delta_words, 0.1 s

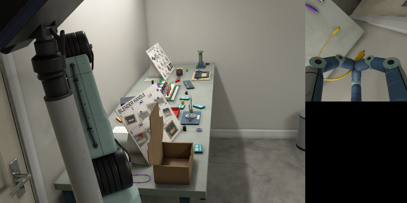R -405 532 1215, -24 97 -9, -97 -24 3, 2, tips 0 -11 132, 6 3 130, -8 5 133. Base. Camera 1629, -3 34 94, 100 9 0

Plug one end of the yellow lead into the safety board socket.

R right 0 tipaway 0 close 2t500503497i497499499m506496495 B500500500
